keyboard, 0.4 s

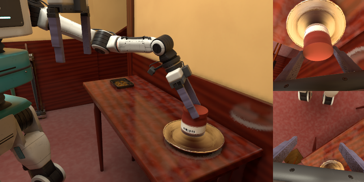R -189 116 625, 0 100 0, 33 0 94, 128. L 214 323 666, 48 86 -17, 33 0 94, 88. Camera 448, 0 36 93, 100 0 0

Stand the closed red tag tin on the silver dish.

L> f16 x10
